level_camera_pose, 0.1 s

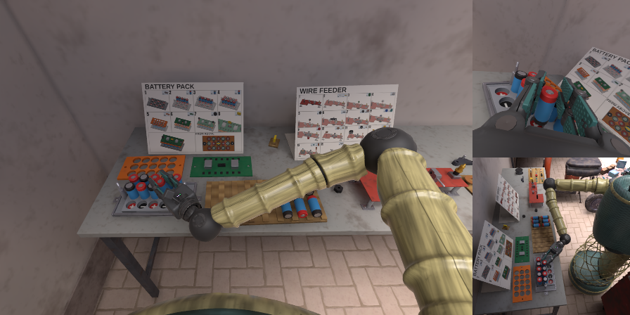R -246 551 471, -71 6 70, 69 -12 71, 31. Base. Camera 666, 0 69 73, 100 0 0
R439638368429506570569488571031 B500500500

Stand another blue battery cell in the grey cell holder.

R439639368429506570569488571020
